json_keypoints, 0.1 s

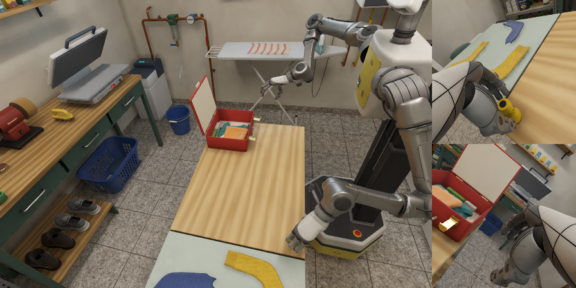R 542 -215 152, 34 4 -94, 93 10 34, 69, tips 12 8 134, 25 94 135, 7 93 135, -11 94 131. L 345 614 66, 14 -10 -98, -56 -83 0, 44, tips 14 -20 134, 25 -81 136, 7 -81 136, -12 -82 132. Base. Camera 438 1062 934, 27 -69 -67, -96 -28 -10
{"right": {"points": [501.5, -219.3, 265.1, 500.4, -219.3, 137.1, 583.6, -210.1, 167.3], "thumb": [11.7, 8.4, 133.7], "index": [24.9, 93.7, 135.1], "middle": [6.8, 93.5, 135.4], "ring": [-11.5, 94.4, 131.1]}, "left": {"points": [327.3, 626.1, 183.7, 326.5, 587.6, 65.6, 362.6, 640.8, 65.5], "thumb": [13.6, -20.4, 134.2], "index": [24.9, -80.9, 135.7], "middle": [6.5, -81.0, 135.6], "ring": [-11.6, -81.8, 131.5]}, "base": [0.0, 0.0, 0.000]}

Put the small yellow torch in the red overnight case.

{"right": {"points": [501.4, -219.3, 265.2, 500.2, -219.2, 137.2, 583.4, -210.0, 167.4], "thumb": [11.1, 7.6, 133.7], "index": [25.2, 93.4, 135.6], "middle": [6.8, 93.6, 135.5], "ring": [-11.4, 94.9, 131.8]}, "left": {"points": [327.2, 626.2, 183.8, 328.8, 591.0, 65.8, 360.2, 637.4, 65.7], "thumb": [14.6, -25.4, 134.2], "index": [24.9, -74.9, 135.7], "middle": [6.5, -75.0, 135.6], "ring": [-11.6, -76.3, 131.5]}, "base": [-0.1, 0.0, 0.000]}
